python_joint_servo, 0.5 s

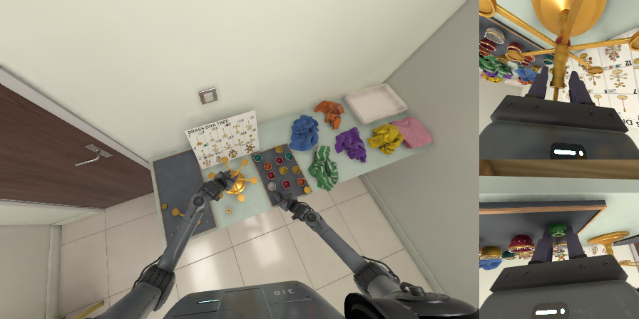R joints -12 28 -28 68 -9 0 16, 346 -258 32, 58 33 -74, -48 87 1, 30. L joints -2 7 -27 84 -17 -36 3, 460 10 173, 50 -44 -74, 66 75 0, 42. Torso joints 726. Base. Head -6 69. Camera 216 -6 1033, 36 -4 -93, -10 -99 0
right.servo_j([-0.218, 0.487, -0.486, 1.182, -0.163, -0.001, 0.287])
right.gripper.move(0.030)
left.servo_j([-0.037, 0.120, -0.469, 1.463, -0.290, -0.625, 0.046])
left.gripper.move(0.042)
torso.move(0.726)
base.move(0.000, 0.000, 0.000)
head.move(-0.101, 1.200)

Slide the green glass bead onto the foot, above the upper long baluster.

right.servo_j([-0.299, 0.550, -0.448, 1.398, -0.171, -0.120, 0.332])
right.gripper.move(0.000)
left.servo_j([-0.137, 0.189, -0.431, 1.629, -0.338, -0.664, 0.086])
head.move(-0.098, 1.200)
